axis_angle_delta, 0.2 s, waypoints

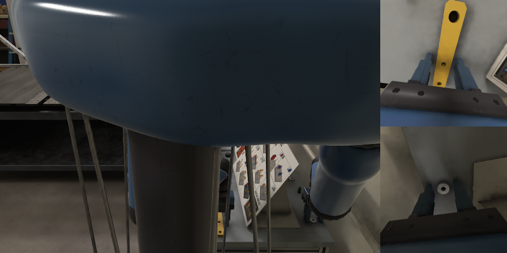R 570 -87 13, 0 0 -100, -58 81 0, 40. L 355 184 13, 0 0 -100, 58 -81 0, 45. Base. Camera -435 -262 798, 74 54 -41, 59 -81 0

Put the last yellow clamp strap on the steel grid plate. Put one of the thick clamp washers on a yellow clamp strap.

right position: 0.0 0.0 0.0; gripper: 0.0
left position: 0.0 0.0 0.0; gripper: 0.5
base: 0.0 0.0 0.0
